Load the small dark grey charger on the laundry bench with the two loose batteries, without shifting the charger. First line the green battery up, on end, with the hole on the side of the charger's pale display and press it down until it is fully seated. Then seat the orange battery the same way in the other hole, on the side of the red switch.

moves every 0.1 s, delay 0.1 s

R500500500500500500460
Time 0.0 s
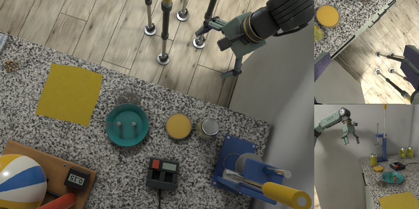C580 R536665311458591498456482588120e621643372

R493502495498498500460e500504493
R483506488496495501460e500511483
R471511481493491502460e498516473
R463514474490488503460e496519467
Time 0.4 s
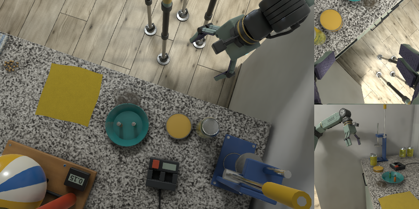C580 R530667307458590490450486586101e620647366

R457516471489487504460e492521463
R456518471489486505460e488522462
R456520471488486506460e486525461
R458520472488487506462e483526461
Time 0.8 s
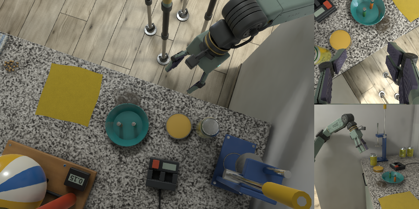C580 R512675295456584468435495576064e615656350

R458522472488487506500e479525462
R458524472488487507500e477518468
R460525473488487507500e476517471
R462528473488487508500e474515474
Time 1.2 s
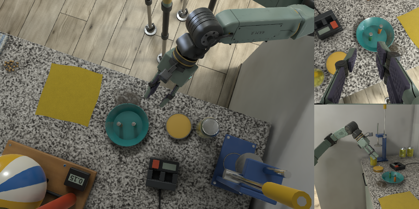C580 R497683285457575450424500565035e608662339

R467529476489488507500
R474527479490490507500
R482523485492493506500
R490519489495495504500
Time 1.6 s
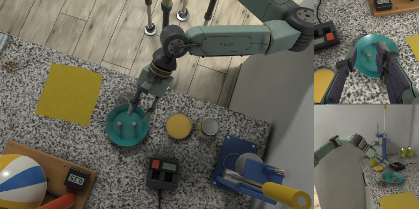C580 R483695275460561432414500551035e597668329

R496512494497497502500
hold
hold
hold
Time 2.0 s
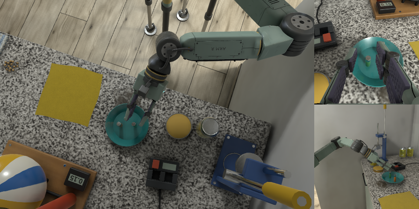C580 R482698273460559429413500549036e596669327

hold
R496510498
R493520495
R492526493
R495523493500500500464
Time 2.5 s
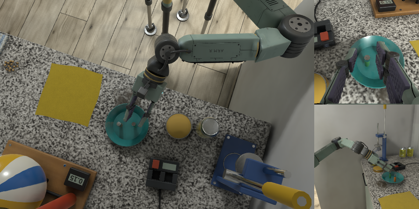C580 R480704272460559430413500549036e594673325

R497516495
R498509497
R499504499
hold
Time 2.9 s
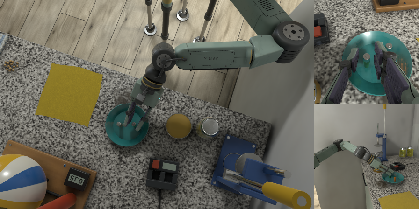C580 R479710270460559430413500549020e593676324

hold
hold
hold
hold
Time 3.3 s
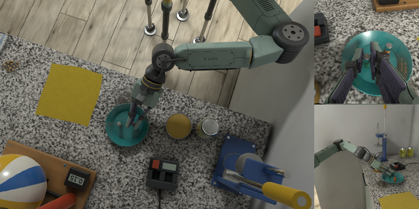C580 R479710270460559430413500549012e593676324

R502487497
R504473493500499500500
R511466482500496500500
R519467470500494500500
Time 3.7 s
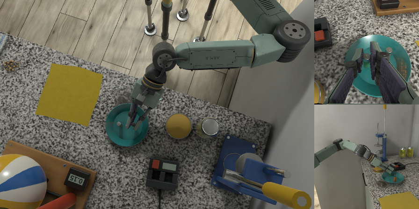C580 R480703268461559429412500548012e593672325

R526475461500493500500
R529482457500492500500
R529490455500492500500e502497502
R529496454499492500500
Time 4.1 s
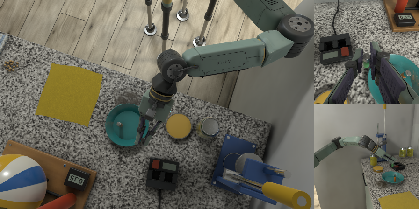C580 R491693251469560426408500539012e594669327

R529501454499492500500
R529505455499492500500
R524511463499494500500
R519516471499495500500
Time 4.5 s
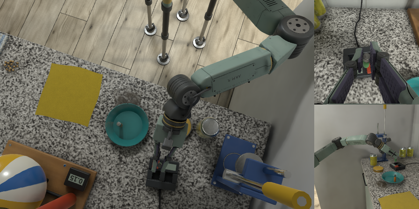C580 R503694232477559423404500528012e594672325

R512518482499496500500
R505516491500497500500
R501510498500498500500
hold
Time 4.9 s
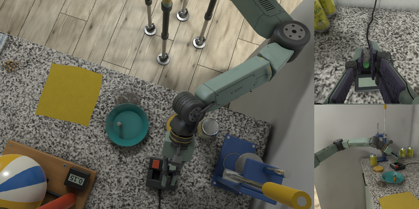C580 R507701226481559421403500523012e593676324

hold
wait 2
R500501500
R500503500
R500504500
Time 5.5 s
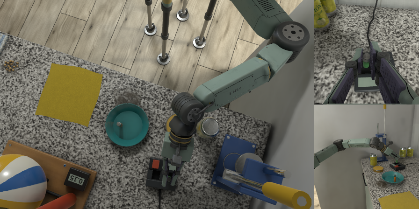C580 R507701226482559421403500523012e593676324

R501504500
R501504500
R500505499
R500505499
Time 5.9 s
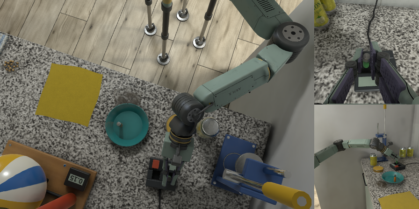C580 R507703226481559421403500523012e594677324

R500506500
R500506501
R500506500
R500506500
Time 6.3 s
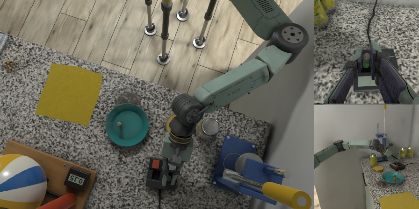C580 R507706226481559421403500523012e594678324

R500506500
R500506500
R500506500
R500505500
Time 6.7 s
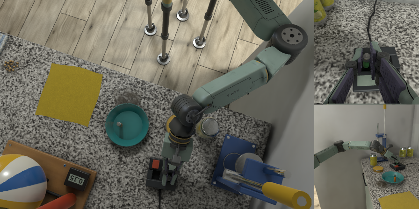C580 R507708226482559421403500523012e594679323

R500507500
R500500500
hold
hold
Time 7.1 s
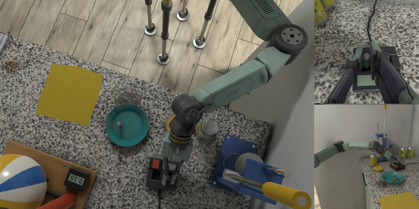C580 R507708226481558421403500523012e594679324

hold
hold
hold
R500500500500500500511
hold
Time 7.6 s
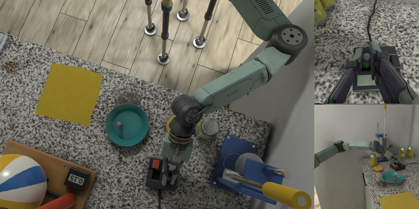C580 R507708226482559421403500523013e594679323

hold
hold
R500495502
R501485505
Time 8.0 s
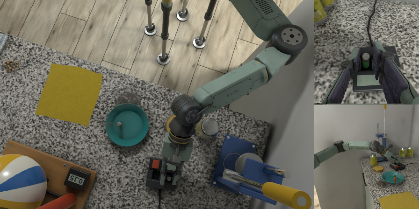C580 R507707226482559421403500523023e594679324

R497475514500500500513
R489468526
R480472535500501500500
R473479539500502500500
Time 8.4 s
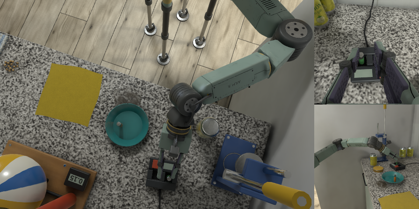C580 R504697234481559421403500523031e594674325

R469488541
R466493540500502500500
R465496541
R464499540501502500500e479497492
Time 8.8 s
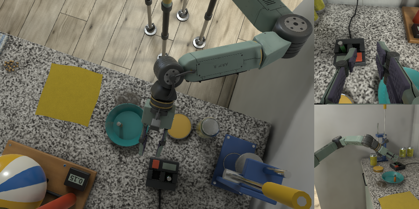C580 R490692253479558422403500526036e589667325

R464501540e476504489
R463505539500502500500e473504489
R466508534e474499492
R469510530500502500500e474499493
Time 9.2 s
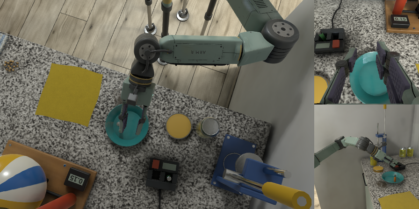C580 R475694269477558422404500528036e578668321

R477512521
R485513511
R492510503
hold
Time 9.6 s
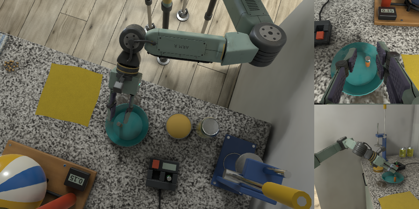C580 R467698275477559422404500529036e572668319

hold
hold
hold
R499510496
R498520492
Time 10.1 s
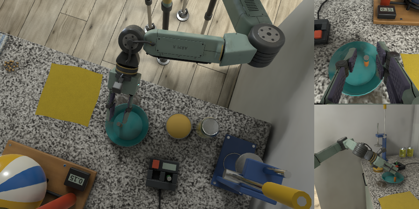C580 R467699274476559423404500529036e572669319

R497525490
R498523491500500500464
R498515494
R499508497
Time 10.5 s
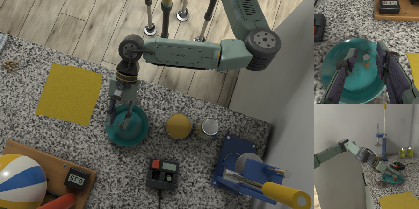C580 R466708271477559423404500529035e571673317

R499503499
hold
hold
R502488498
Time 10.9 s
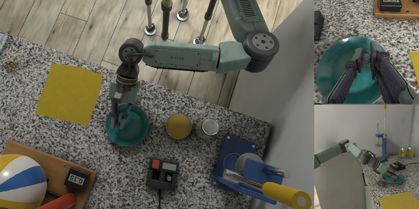C580 R466710270476559423404500529013e571675317

R505474494
R513466483
R521467471
R528474462
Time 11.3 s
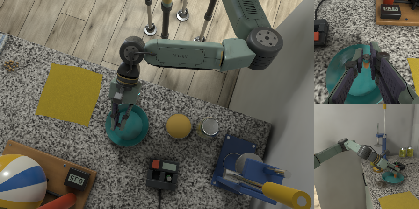C580 R470699265477559423404500529012e575670319

R531482458
R532490456
R532496455
R533501455
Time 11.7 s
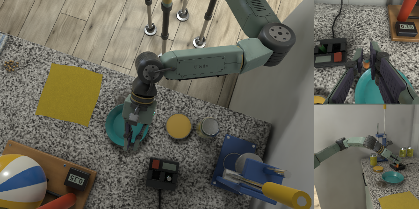C580 R482693248476559423404500529012e583672321

R532506457
R527512463
R521516471
R513517483
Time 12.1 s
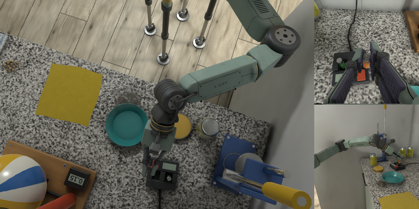C580 R495696231476559423404500529012e587678321

R506515492
R501509498
hold
hold
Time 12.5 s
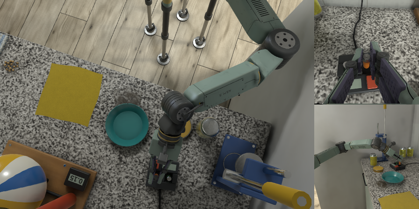C580 R497701227476559423404500529012e588680321

R500500500
hold
R500502500
R500504500
R500506500
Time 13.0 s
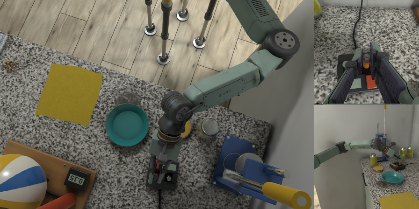C580 R497702228476559423404500529012e588680321

R500506500
R500506500
R500506500
R500506500
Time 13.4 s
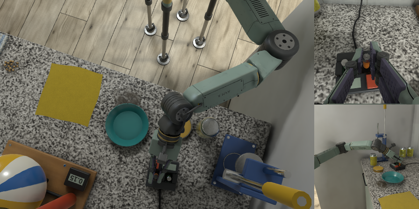C580 R497705227476559423404500529012e589682320

R500506500
R500506500
R500506500
R500505500
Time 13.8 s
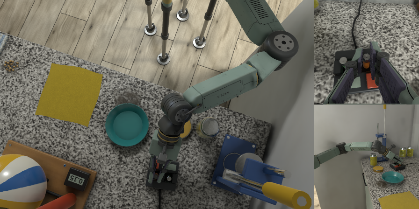C580 R497707227476559423404500529012e589683320

R500505500
R500505500
R500507500
R500500500
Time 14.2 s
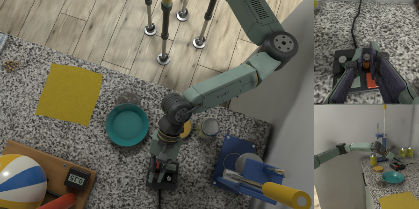C580 R497708228476558422404500529012e589684320

hold
hold
hold
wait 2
R500500500500500500511
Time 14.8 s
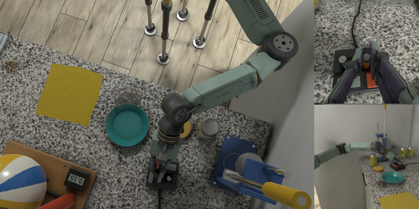C580 R497708228476559423404500529012e589683320

hold
hold
hold
hold
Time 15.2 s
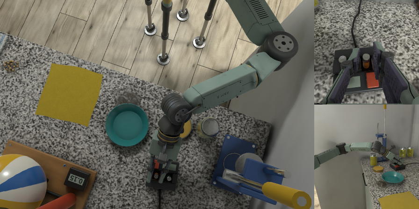C580 R497708228476559423404500529023e589683320

hold
R501494502
R502483505
R503468510500500500540
R504456516501500499540
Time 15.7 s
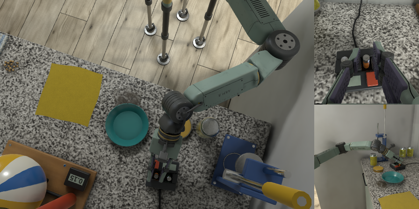C580 R498701230476559423404500529023e590680321

R505455520502500499540
R506463523502500499540
R506474522502500500540
R505484519502500500540
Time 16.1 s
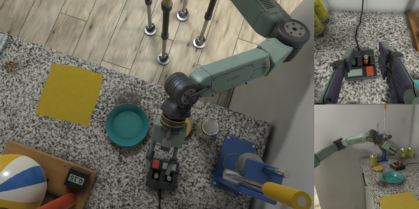C580 R500685239477561424404500529053e592671325

R503491513501500500540
R502496506500500500540
R501500501500500500540
R500501500501500500540
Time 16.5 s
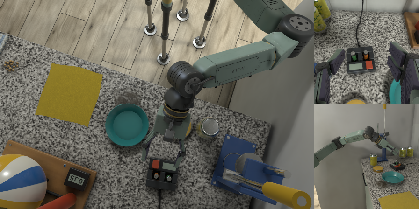C580 R501683242477561424404500529089e594670326

hold
hold
hold
hold
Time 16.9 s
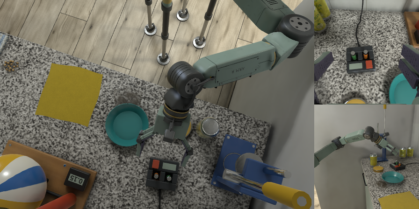C580 R501683242477562425404499529119e594670326

hold
hold
hold
hold
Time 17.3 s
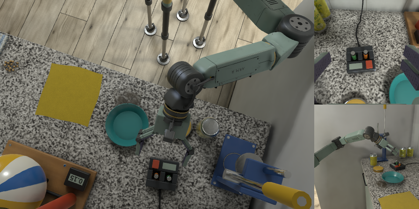C580 R501683242477562425404499529120e594670326

hold
hold
hold
hold
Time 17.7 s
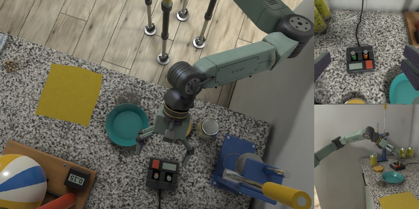C580 R501683242477562425404499529120e594670326

done
